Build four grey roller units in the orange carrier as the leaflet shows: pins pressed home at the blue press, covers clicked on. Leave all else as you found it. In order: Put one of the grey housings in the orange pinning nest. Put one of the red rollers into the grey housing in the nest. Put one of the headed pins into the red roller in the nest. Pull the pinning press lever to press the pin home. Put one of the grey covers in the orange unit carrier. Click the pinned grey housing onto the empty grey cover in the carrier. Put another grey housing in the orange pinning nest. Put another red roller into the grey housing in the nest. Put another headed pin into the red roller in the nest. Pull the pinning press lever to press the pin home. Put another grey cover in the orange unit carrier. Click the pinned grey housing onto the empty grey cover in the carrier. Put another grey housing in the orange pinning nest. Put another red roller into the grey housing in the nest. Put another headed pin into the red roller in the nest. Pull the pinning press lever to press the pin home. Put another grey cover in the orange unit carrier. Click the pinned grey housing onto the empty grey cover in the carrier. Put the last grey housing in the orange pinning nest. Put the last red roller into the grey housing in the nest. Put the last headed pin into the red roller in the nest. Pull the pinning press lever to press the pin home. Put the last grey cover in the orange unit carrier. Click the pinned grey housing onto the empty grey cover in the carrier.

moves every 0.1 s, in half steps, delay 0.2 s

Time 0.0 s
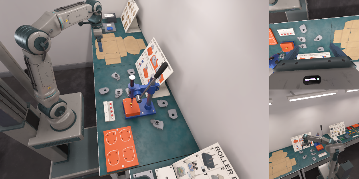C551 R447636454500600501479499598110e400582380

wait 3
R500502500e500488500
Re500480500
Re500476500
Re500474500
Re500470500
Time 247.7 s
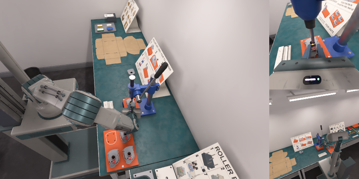C551 R500702383503546588600500496021e459598310

hold
hold
R500492487
R497484473
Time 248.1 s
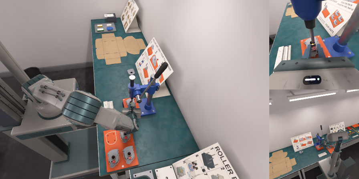C551 R500702383503546588600500496021e459598310

R482484457e475482480
R463488450499500502495e467482473
R431492457501496503500
R403494475501492503495
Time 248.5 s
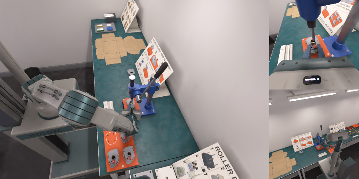C551 R499700379503547588600500496021e456595308

R387504501499484504500
R385516523497478501500
R390526543500474500500
R398534550500476500500
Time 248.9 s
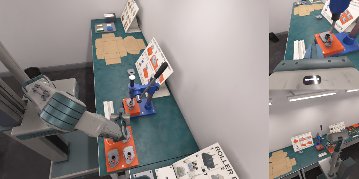C551 R479699372497547588600502502014e449591304

R418544555503482499500
R439550554505490498500
R465544543
R485534529501498498500
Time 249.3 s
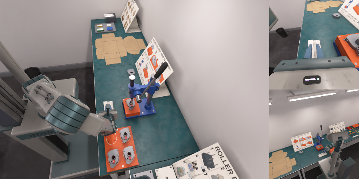C551 R458706382484547587598501518014e452597303

R496520516
hold
hold
hold
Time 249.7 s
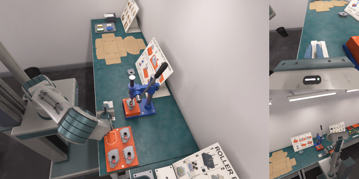C551 R453714389482545587598499520014e456608300

hold
hold
R497506514499500502497
R494514528499500502497
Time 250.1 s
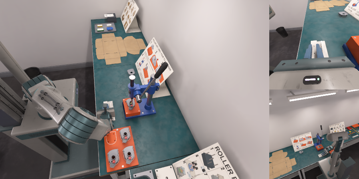C551 R453714388482545587598499520014e456608301

R496516528
R497512520
R498506510
hold
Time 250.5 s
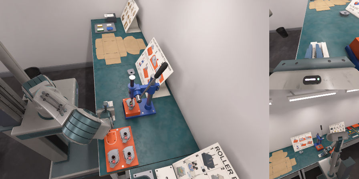C551 R453716393482545587598501520011e458612301

hold
R500498500500500500489
hold
R499500502
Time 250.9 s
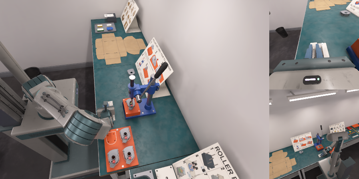C551 R452717394482545587598500520011e458613301

hold
hold
hold
hold
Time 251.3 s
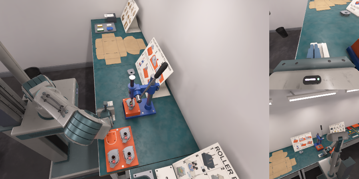C551 R452717394482546587598500520002e458613301

hold
hold
hold
hold
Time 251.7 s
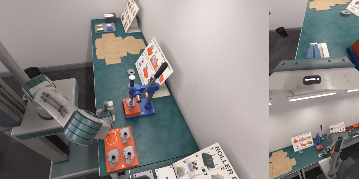C551 R452717394482546587598500520002e458613301

R500482500
R503462499
R513448488501504498500
R526440476502508501500
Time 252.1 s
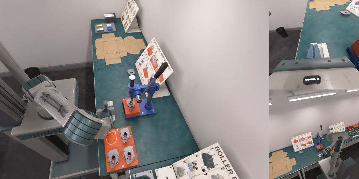C551 R452717394482546587598500520002e458611301

R551440455502510501500e465430502
R572444439501510503500e467434507
R588454430503512503500e477450511
R597464429503510503500e490470511
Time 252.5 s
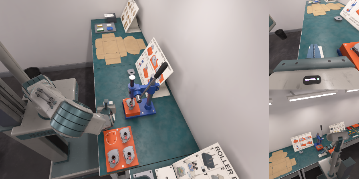C551 R456705391485545588599500516002e452597302

R604474438501512503500
R610482451499514502500
R606496478498516499500
R596508506498516495500
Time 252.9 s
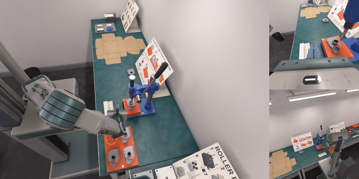C551 R479695375492544590600502507002e449590305

R566516535498512495500
R536518552
R515516552
R504512540
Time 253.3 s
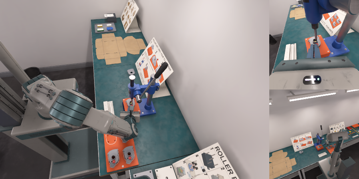C551 R498695374502545589600501497002e454593307

R499506521
hold
R499500502
hold
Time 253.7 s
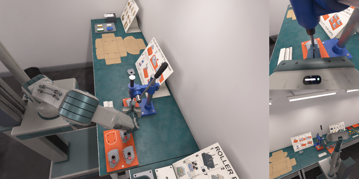C551 R500698383503545589600500497002e458596310

hold
R501502498502502501500
R501502498506504502500
R501504498
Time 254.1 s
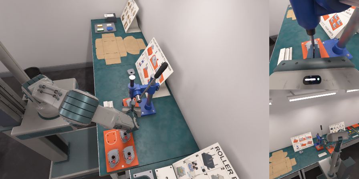C551 R500698383503545589600500497002e458596310

R498506499
hold
R500502500
hold
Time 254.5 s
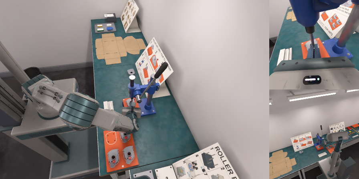C551 R500699383504543590600501495002e458598308

R500500500
hold
hold
R500500500498496499500
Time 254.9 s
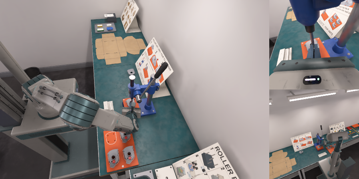C551 R500699383504543590600501495002e458598308

R499502502496494499500
R499504502498494499500
R500506500
hold
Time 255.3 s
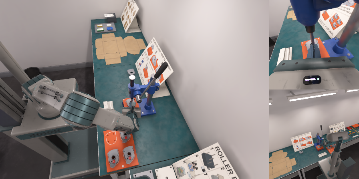C551 R500699383502544590600501497002e458598310

hold
R500504500
hold
hold
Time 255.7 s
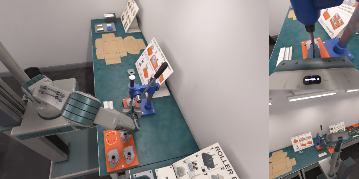C551 R500699383501544590600501499002e459598310

hold
R500500500498500499510
R500500500
hold
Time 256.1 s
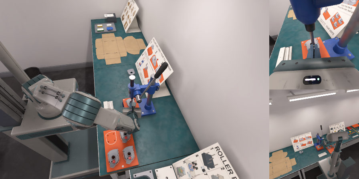C551 R500700383501544590600501499002e459598310

hold
hold
hold
hold
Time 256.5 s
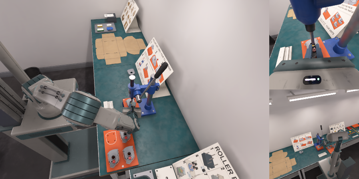C551 R500700383501545589600501499012e459598310

hold
hold
hold
hold
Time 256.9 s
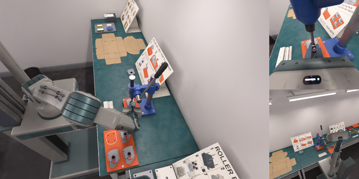C551 R500700383501545589600501499012e459598310

hold
hold
hold
hold
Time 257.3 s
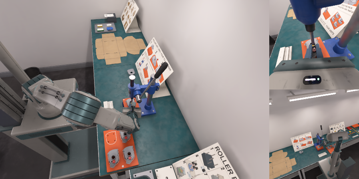C551 R500700383501545589600501499012e459598310

hold
hold
hold
hold
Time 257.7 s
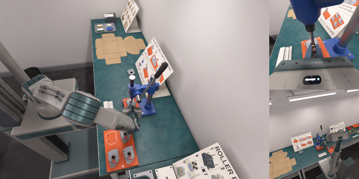C551 R500700383501545589600501499012e459598310

hold
hold
hold
hold
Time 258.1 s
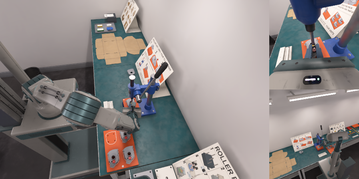C551 R500700383501545589600501499012e459598310

hold
hold
hold
hold
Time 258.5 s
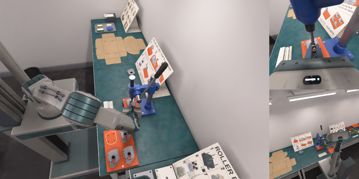C551 R500700383501545589600501499012e459598310

hold
hold
hold
hold
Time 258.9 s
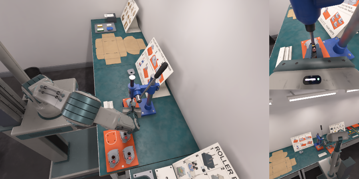C551 R500700383501545589600501499012e459598310

hold
hold
hold
hold
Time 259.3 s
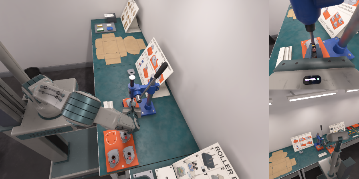C551 R500700383501545589600501499012e459598310

hold
hold
hold
hold
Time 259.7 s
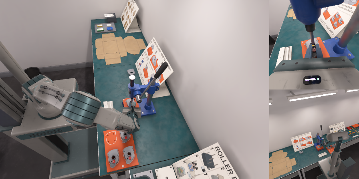C551 R500700383501545589600501499012e459598310

hold
hold
hold
hold
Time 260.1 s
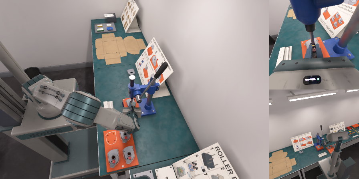C551 R500700383501545589600501499012e459598310

hold
hold
R500492472
R500480442501500503507
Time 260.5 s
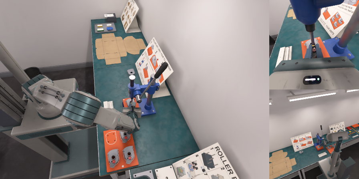C551 R500700383501545589600501499012e459598310

R504456420499500508500
R509434414499500515510
R513416413498498516500
R515406418499498519508
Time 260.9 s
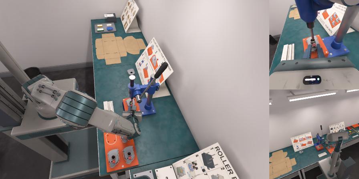C551 R500695373500545589600503498019e456594309

R524396430501498520500e476460508
R529388445505500517507
R536382460506500513500
R541378477507500509505
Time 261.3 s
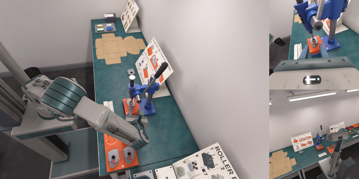C551 R504675355493545589599516499037e450583311

R546376491511500504500
R551376502514502503505
R555378514514504503500
R559384526511504504500
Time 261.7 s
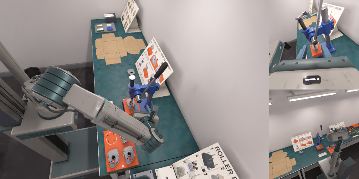C551 R512649349491540591597523500049e447577314

R562398546505506504500
R561416565502508507500
R546438583500508506500
R529460590499506504492
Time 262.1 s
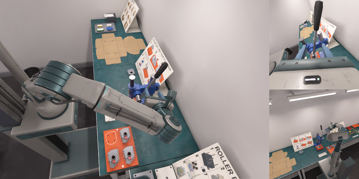C551 R524625354493534594597526498054e448575319

R512482577
R503500555500502500493
R500506528
R499502508500500500480
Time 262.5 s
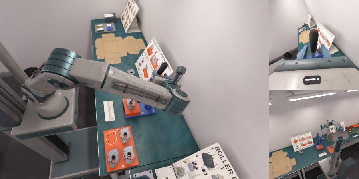C551 R531616372495535594596529495046e450571327

hold
hold
R501500498501500498500
hold
